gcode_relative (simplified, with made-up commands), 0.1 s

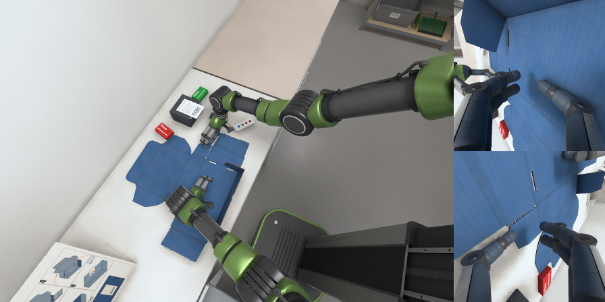R 626 -224 35, 18 71 -68, 15 66 73, 35, tips 0 -29 147, 12 24 146, -12 24 146. L 540 -45 31, 0 -75 -66, 0 66 -75, 25, tips 0 21 145, 12 -22 147, -12 -21 147. Base. Camera 323 132 903, 21 -37 -91, -90 -43 -4

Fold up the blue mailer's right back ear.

T1 G91 G1 X0.1 Y2.3 Z4.3 A0.0 B0.0 C0.0 S22.3
T2 G91 G1 X0.0 Y0.0 Z0.0 A0.0 B0.0 C0.0 S57.3
